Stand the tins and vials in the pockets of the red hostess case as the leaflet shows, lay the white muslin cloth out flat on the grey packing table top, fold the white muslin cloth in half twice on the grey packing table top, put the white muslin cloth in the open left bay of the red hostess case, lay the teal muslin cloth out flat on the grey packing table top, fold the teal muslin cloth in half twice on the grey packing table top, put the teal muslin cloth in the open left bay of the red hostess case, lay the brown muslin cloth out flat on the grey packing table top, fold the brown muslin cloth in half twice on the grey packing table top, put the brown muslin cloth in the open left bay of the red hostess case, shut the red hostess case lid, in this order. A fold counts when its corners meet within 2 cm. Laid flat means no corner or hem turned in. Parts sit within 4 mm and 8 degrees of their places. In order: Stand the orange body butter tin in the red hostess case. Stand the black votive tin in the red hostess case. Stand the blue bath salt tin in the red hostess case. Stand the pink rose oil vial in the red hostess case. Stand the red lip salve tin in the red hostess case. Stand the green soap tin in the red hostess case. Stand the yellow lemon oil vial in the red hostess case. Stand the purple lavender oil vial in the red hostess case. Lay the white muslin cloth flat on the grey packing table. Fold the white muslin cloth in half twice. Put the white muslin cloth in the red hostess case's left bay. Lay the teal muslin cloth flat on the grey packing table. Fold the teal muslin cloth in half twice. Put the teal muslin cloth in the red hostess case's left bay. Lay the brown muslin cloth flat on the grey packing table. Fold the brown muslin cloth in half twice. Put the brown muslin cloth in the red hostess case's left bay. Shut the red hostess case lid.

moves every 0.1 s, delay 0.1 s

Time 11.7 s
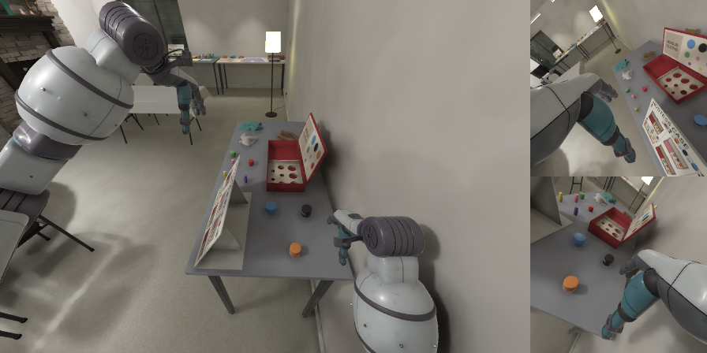C541 R568641331500600500504500600119t521486652i530630654m506630655e572663224 L448563395499600500495500400119t521513652i530370654m506370654e370571310 E503541

hold
B501502500
B502506500
B505511500
B507517500
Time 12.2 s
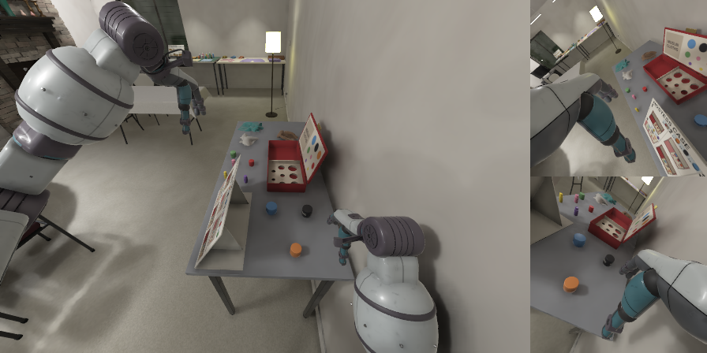C541 R567641331500600500504500600119t521486652i530630654m506630655e572663224 L448563396499600500495500400119t521513652i530370654m506370654e370571310 E503541

B510523500
B512527500
B513531501
B514533501
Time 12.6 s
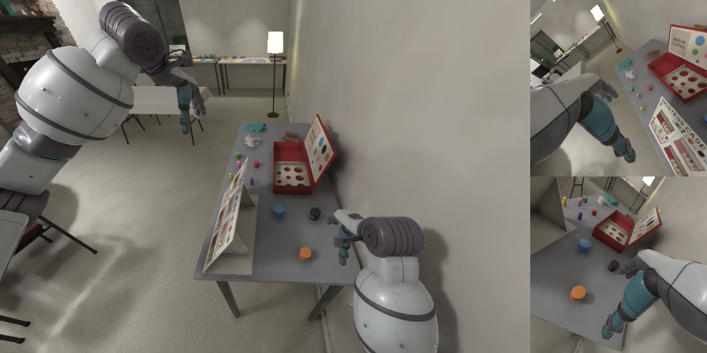C541 R567641331500600500504500600119t521486652i530630654m506630655e572663224 L448563396499600500495500400119t521513652i530370654m506370654e370571311 E503541

B515535500
B515536500
B515536500
B515535500
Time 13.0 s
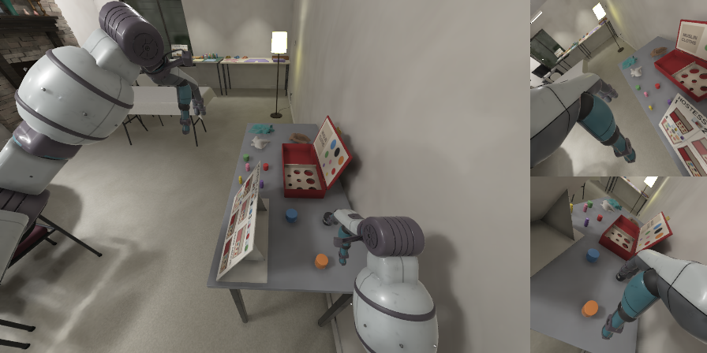C541 R568641331500600500504500600119t521486652i530630654m506630655e574663223 L448563396499600500495500400119t521513652i530370654m506370654e372571310 E503541

B514533500
B512530500
B511526500
B509522501
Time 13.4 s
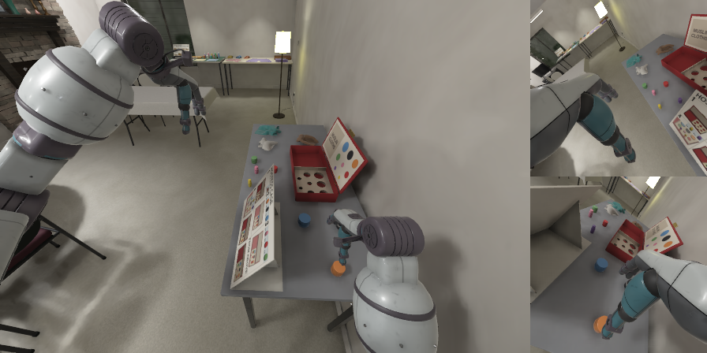C541 R568641331500600500504500600119t521486652i530630654m506630655e573663224 L448563395500600500495500400119t521513652i530370654m506370654e371571310 E503541

B507517501
B505511500
B503506500
hold
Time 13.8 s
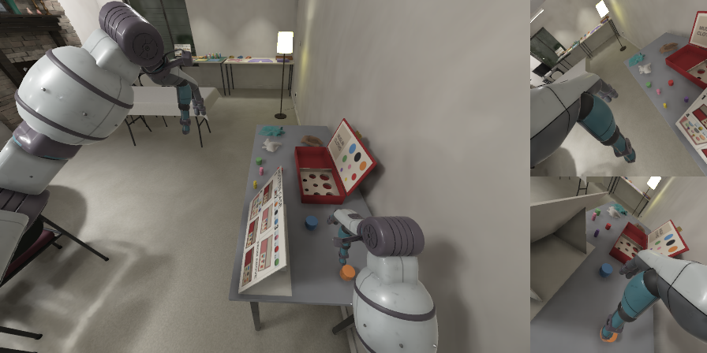C541 R568641331500600500504500600119t521486652i530630654m506630655e573663224 L448563395500600500495500400119t521513652i530370654m506370654e372571310 E503541

hold
hold
hold
hold
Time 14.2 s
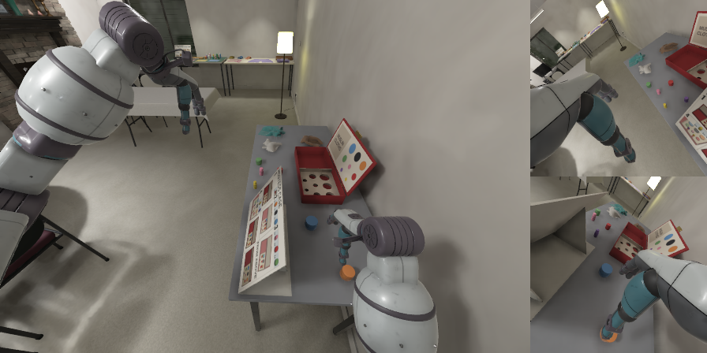C541 R567641331500600500504500600119t521486652i530630654m506630655e572663224 L448563396499600500495500400119t521513652i530370654m506370654e370571311 E503541

hold
hold
hold
R502502499500501500500t500502501i500498501m500498500e506499496
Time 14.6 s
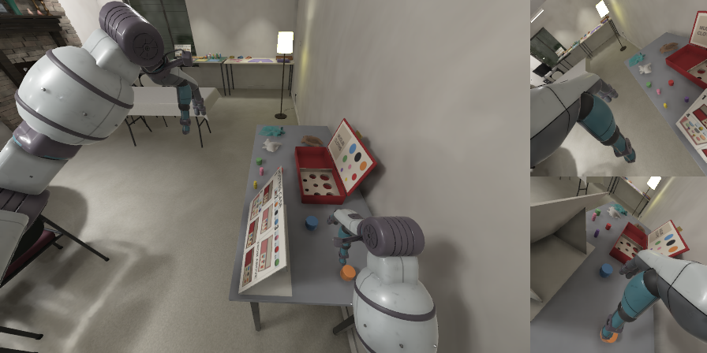C541 R568641331500600500504500600119t521486652i530630654m506630655e572663224 L448563395500600500495500400119t521513652i530370654m506370654e371571310 E503541

R503504498500503500500t500505501i500494501m500494500e511499492
R505507496500505500500t500508501i500491501m500491500e512498488
R506509494500506500500t500510501i500491500m500489500e512498484
R508511494500507500500t500511500i500491500m500489500e517497481
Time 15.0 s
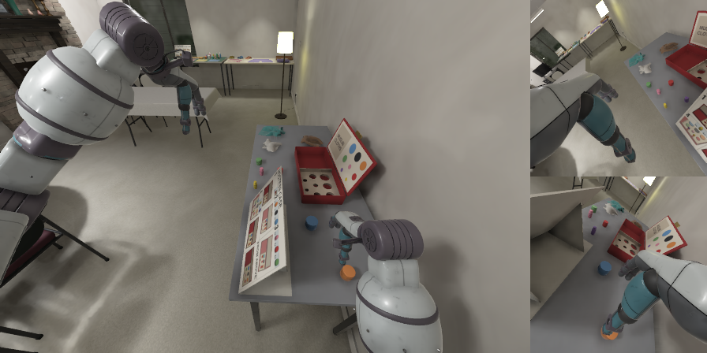C541 R569643330500600500509500600108t522493653i530621655m506623654e576663221 L448563396500600500495500400119t521513652i530370654m506370654e370571310 E503541

R509513493500508500500t500511500i500490500m500489500e522495479
R510513493500509500500t500511500i500490500m500490500e524494479
R510513493501509500500t500503500i500498500m500498500e522493480
R510513493500509500500t500511500i500493500m500496500e510496480
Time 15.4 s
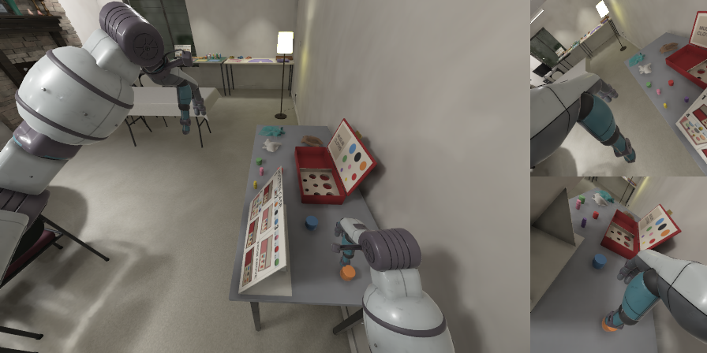C541 R572648327500600500520500598085t522505653i530610655m506611654e584661213 L448563396500600500495500400119t521513652i530370654m506370654e370571310 E503541

R509513493500509500500t500501500i500498500e497499482
R509512493500509500500t500503500m500498500
R509514492500509500500t500498500m500498500
R509513493500509499500m500499500
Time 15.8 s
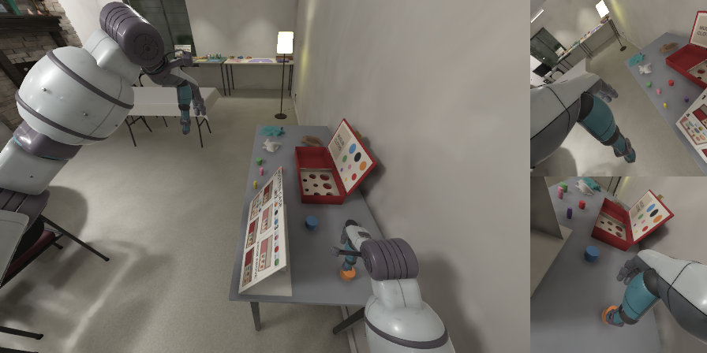C541 R577654324499600500534501594076t522511653i530606655m506607654e585660205 L448563396500600500495500400119t521513652i530370654m506370654e371571310 E503541

R509513493500508499500e501497484
R509514492500508500500e506496484
R510513493500509500500e509496485
R508511494500508500500e504497488
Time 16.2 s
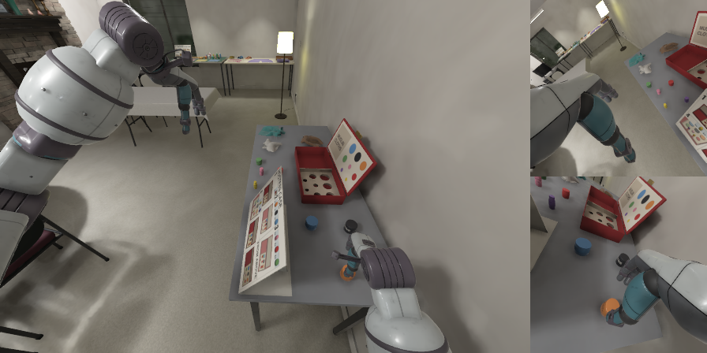C541 R581660320499600500546501589076t522510653i530607655m506606655e584659198 L448563395500600500495500400119t521513652i530370654m506370654e370571310 E503541

R506508496500506499500
R505507496500504499500
R503505497500503500500
hold
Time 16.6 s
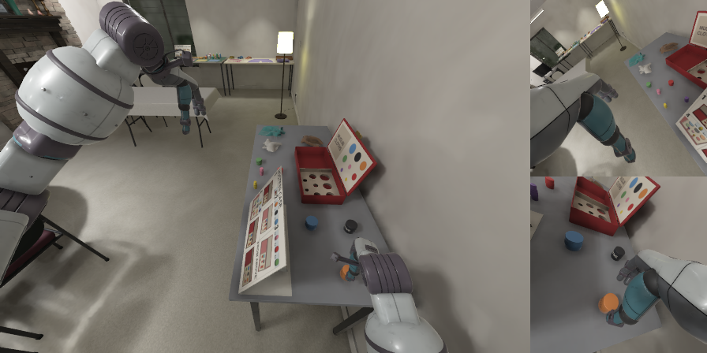C541 R584664319500600500553500585076t522510653i530607655m506606655e584658194 L448563396500600500495500400119t521513652i530370654m506370654e371571310 E503541

hold
hold
R500502500t500501500i500499500m500498500
R500505500t500504500i500496500m500495500
R500508500m500495500
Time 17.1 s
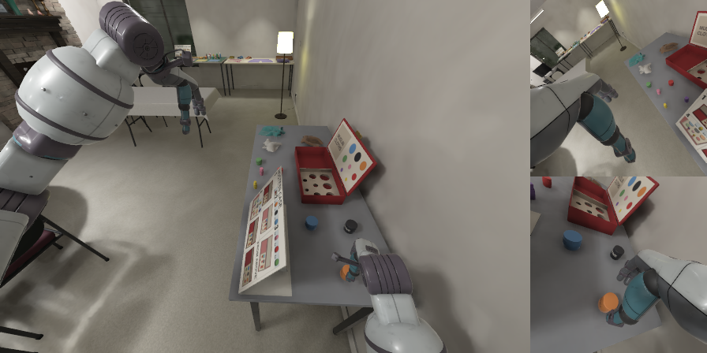C541 R584664318500600500554500584076t522510653i530607655m506606655e584658194 L448563396499600500495500400119t521513652i530370654m506370654e370571310 E503541

R499510499t500504500i500496500m500495500
R499512499t500504500i500496500
R500513499t500502500i500498500m500499500
R500514500t500509499i500494499m500497499
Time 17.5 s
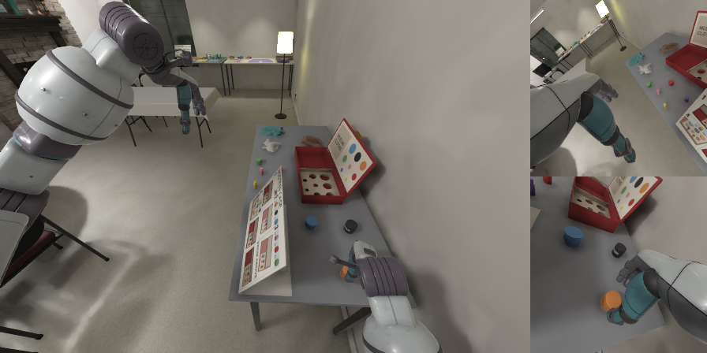C541 R584668318500600500554500584066t522515653i530602655m506600655e583658191 L448563396500600500495500400119t521513652i530370654m506370654e370571310 E503541

R500514500t500501500i500499500m500499500
R500512499t500504500i500497500m500498500
R500509499t500497500i500501500m500501500
R500507500i500501500m500501500
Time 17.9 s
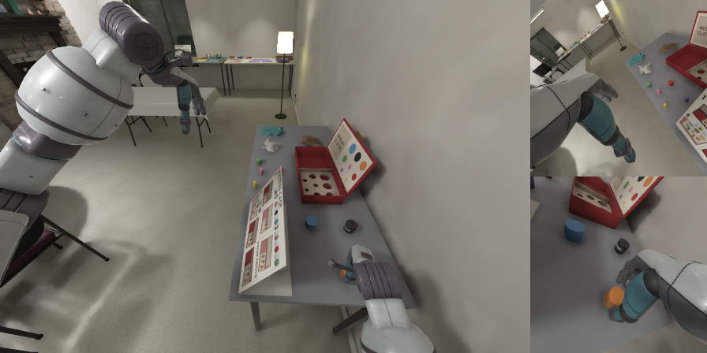C541 R584674318500600500554501584059t522519653i530598655m506599654e582657188 L448563396500600500495500400119t521513652i530370654m506370654e370571310 E503541

R500505500
R500503500
hold
hold
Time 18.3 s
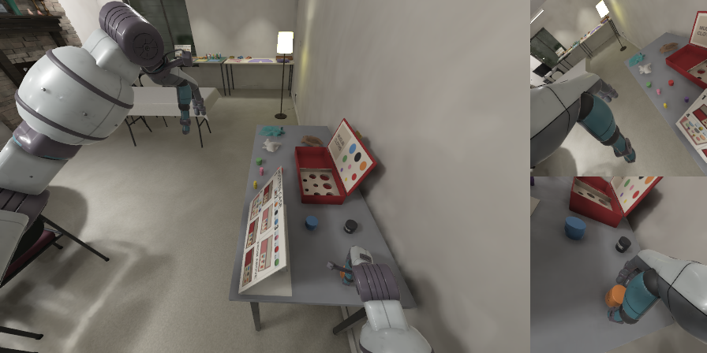C541 R584676318500600500554500584062t522517653i530599655m506599654e581657187 L448563396500600500495500400119t521513652i530370654m506370654e371571310 E503541

hold
Rt500504500i500497500m500497500
Rt500505500i500495500m500495500
Rt500505500i500495500
Rt500504500i500495500m500495500
Rt500504500i500495500m500495500
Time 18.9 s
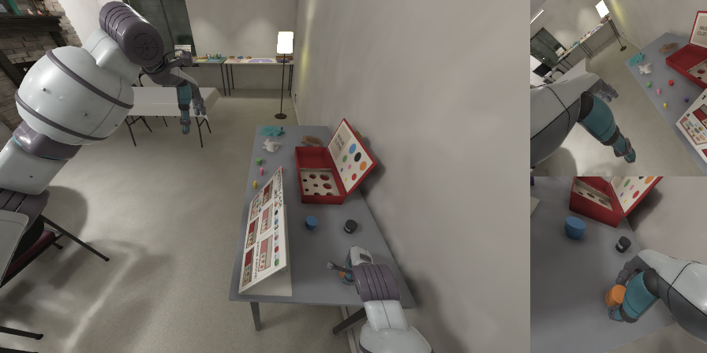C541 R584676318500600500554500584054t522521653i530595655m506595654e581657187 L448563396500600500495500400119t521513652i530370654m506370654e371571310 E503541

Ri500495500m500495500
Rt500503500i500495500m500495500
Rt499504500i500495500m500495500
Ri500495500m500495500
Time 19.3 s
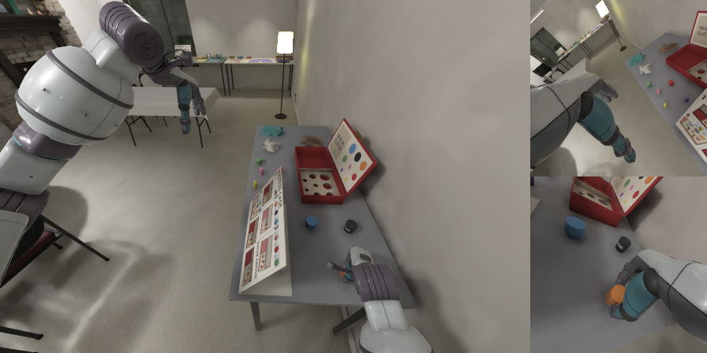C541 R584676318500600500554500584044t522525653i530589655m506589654e581657187 L448563396500600500495500400119t521513652i530370654m506370654e371571310 E503541

Rt500499500i501500500m500495500
Rt500502500i500498500m499500500
Rt501507499i500496499m500500499
Rt501510498i500494498m500499499
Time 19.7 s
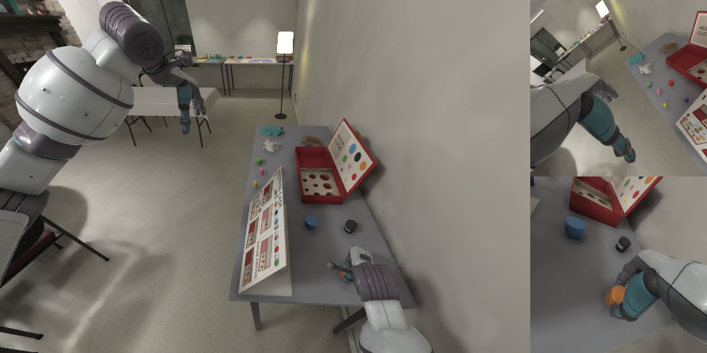C541 R584676318500600500554500584041t521525653i530587655m506585655e581657187 L448563396500600500495500400119t521513652i530370654m506370654e371571310 E503541

Ri500495499
Ri500494499m500497500
Rt500508499
hold
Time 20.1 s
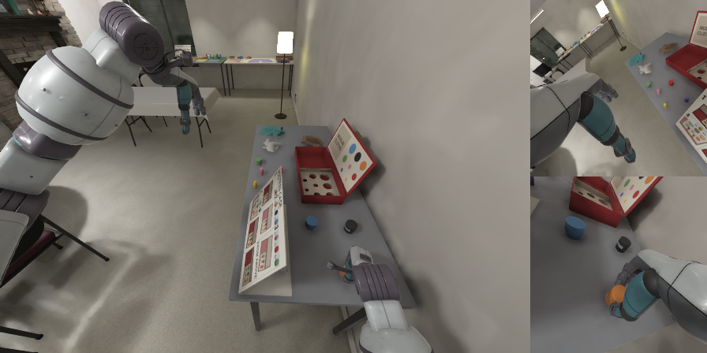C541 R584676318500600500554500584038t522528653i530586655m506586654e581657187 L448563396500600500495500400119t521513652i530370654m506370654e370571310 E503541

Rm500497499
hold
R500497500t501510499i499494499
R500491500i499493499
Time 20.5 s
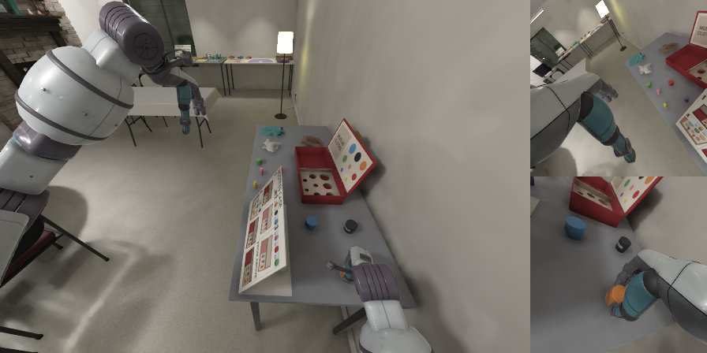C541 R584676318500600500554500584038t521527653i530586655m506585654e581657187 L448563396500600500495500400119t521513652i530370654m506370654e370571310 E503541

R500482501
R500474501e506503513
R500469507500501500500t501511498e506505524
R501468517500502500500t501512498i500492498m501496499
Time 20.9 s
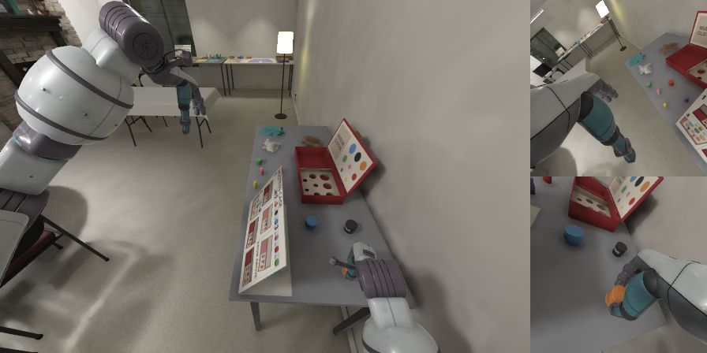C541 R584669318500600500554500584038t521527653i530586655m505585654e583657190 L448563396500600500495500400119t521513652i530370654m506370654e371571310 E503541

R501470527500504500500
R501477533499505500500
R501482538499505500500e506505557
R502485540500505500500e510501555
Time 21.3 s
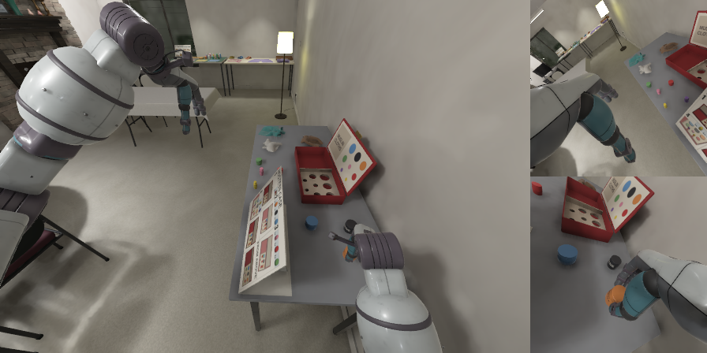C541 R584656330500600500559500581038t521527653i530585655m506585654e582661209 L448563396499600500495500400119t521513652i530370654m506370654e371571310 E503541

R503490541500505500500e511498551
R502494541500505500500e507497547
R503495541500506500500e501496544
R504497541501506500500
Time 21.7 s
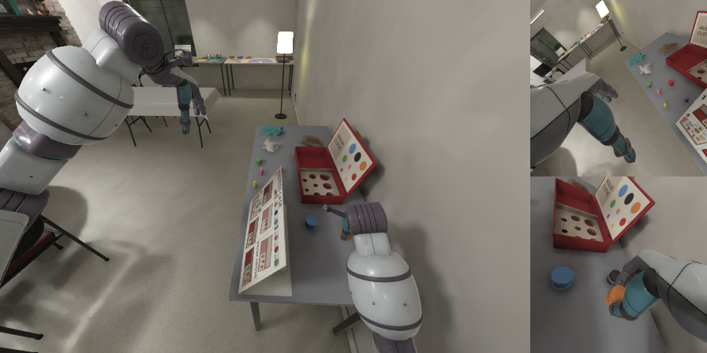C541 R585653348500600499565501576038t521527653i530585655m506585654e586661232 L448563396499600500495500400119t521513652i530370654m506370654e370571310 E503541

R505497542501505500500
R505498541500505499500
R506497541501505499500e497492538
R506498541501505500500e506489536
